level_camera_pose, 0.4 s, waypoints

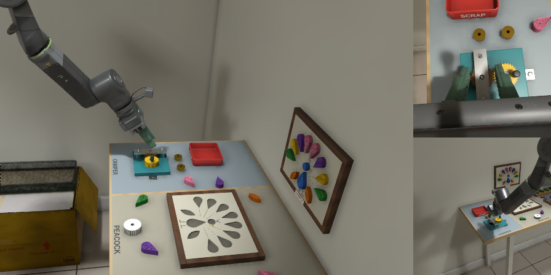R -118 602 1054, 55 83 11, 21 -1 -98, 37. Camera 680, 5 48 88, 100 -10 0
R470650513555583511521499402037

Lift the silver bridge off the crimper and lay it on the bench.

R470658514556582512522500402037
